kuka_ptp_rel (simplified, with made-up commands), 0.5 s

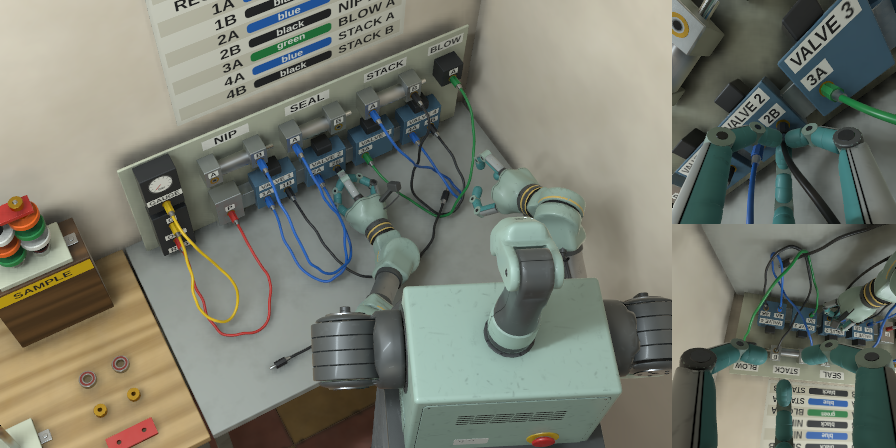R joints 13 5 -14 127 49 -99 -42, 520 -81 240, 73 40 -56, -26 91 31, 41, tips 0 -28 132, 25 15 132, -24 14 132. L joints 21 -4 -23 50 66 56 -5, 644 188 71, 91 42 -5, 40 -89 -23, 5, tips 0 10 133, 10 -5 133, -9 -5 133. Torso joints 510. Base. Camera -473 249 1761, 51 -2 -86, -5 -100 -1

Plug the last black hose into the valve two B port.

R: PTP_REL {A1 0.25, A2 -0.08, A3 -0.05, A4 -0.56, A5 -0.11, A6 0.22, A7 -0.15}
R: GRIP(41.4)
L: PTP_REL {A1 1.91, A2 0.17, A3 -0.08, A4 -2.79, A5 0.02, A6 -0.42, A7 1.56}
L: GRIP(7.8)
SET_base({forward -0.3, left -0.1, turn_left 0.00})
